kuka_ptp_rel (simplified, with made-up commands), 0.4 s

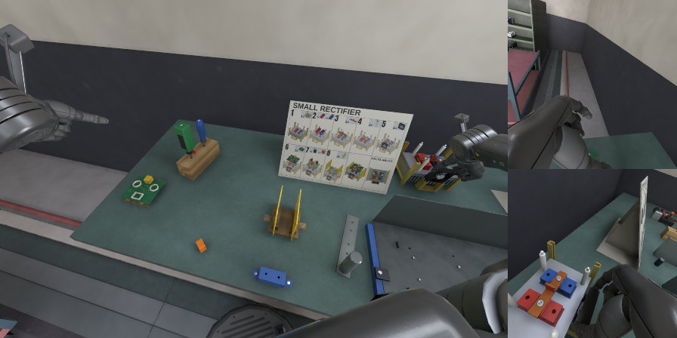R joints 89 84 -117 60 -116 54 -66, 331 -805 112, 33 -8 -94, -40 -91 -7, 36, tips 16 12 125, 14 81 125, 6 45 63, -10 43 56, -22 42 51. L joints 83 53 -67 118 -144 95 -45, 541 250 381, 69 -33 -65, -42 -91 1, 54, tips 15 1 125, 15 -92 126, 6 -43 72, -10 -40 64, -21 -39 58. Torso joints 387. Base. Head -16 47. Camera 59 -16 631, 66 -19 -73, -27 -96 0

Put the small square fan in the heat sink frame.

R: PTP_REL {A1 -1.20, A2 -0.67, A3 -0.43, A4 -1.03, A5 0.91, A6 -1.66, A7 0.09}
R: GRIP(20.7)
